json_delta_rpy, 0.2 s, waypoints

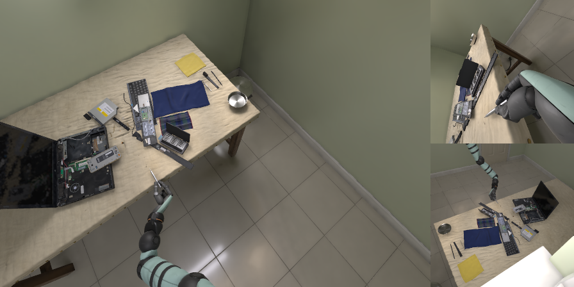R 504 104 776, 99 -9 -7, -11 -82 -57, 0, tips 16 39 124, 21 53 125, 5 53 125, -12 43 55, -28 40 51. Base. Camera 246 -34 1576, 30 -22 -93, -59 -81 0

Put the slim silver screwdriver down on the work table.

{"arm": {"position": {"x": 0.3, "y": 0.1, "z": -1.3}, "rotation": {"roll": 0.0, "pitch": 0.1, "yaw": 0.0}, "thumb": {"thumb_x": 1.1, "thumb_y": 11.2, "thumb_z": -4.0}, "index": {"index_x": 0.0, "index_y": -8.3, "index_z": -3.1}, "middle": {"middle_x": 0.0, "middle_y": -5.9, "middle_z": -2.9}, "ring": {"ring_x": 0.0, "ring_y": 0.0, "ring_z": -0.1}, "little": {"little_x": 0.2, "little_y": 0.1, "little_z": -0.1}}}
